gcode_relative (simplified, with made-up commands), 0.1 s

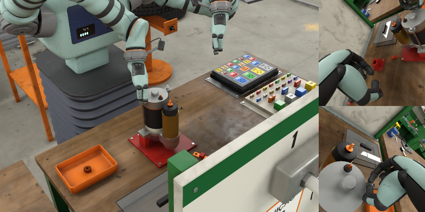R 423 -48 178, 0 0 -100, 83 -56 0, 0, tips 14 29 90, 17 46 92, 5 38 53. L 444 215 251, 0 0 -100, -77 64 0, 6, tips 14 -26 91, 15 -52 92, 5 -37 62. Base. Camera 1133 -520 795, -64 48 -60, 62 79 -3

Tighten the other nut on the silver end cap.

T1 G91 G1 X-0.3 Y-0.4 Z-0.4 A0.0 B0.0 C0.0 S0.7
T1 M100 (thumb) -1.4 -3.1 0.9
T1 M100 (index) -0.2 3.2 0.9
T2 G91 G1 X0.0 Y0.0 Z0.0 A0.0 B0.0 C0.0 S6.2
